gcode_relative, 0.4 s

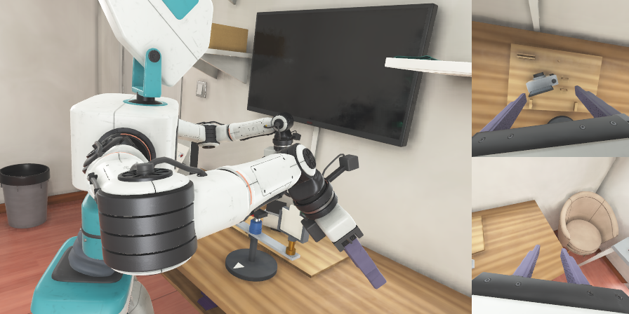R 507 -319 253, 67 0 -74, 0 -100 0, 54. L 528 284 162, 14 -3 -99, 73 -67 12, 127. Base. Camera 150 -849 600, 16 95 -26, 99 -14 9

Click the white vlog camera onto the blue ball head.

T2 G91 G1 X3.1 Y18.6 Z-51.1 A1.1 B6.4 C5.6 S126.6
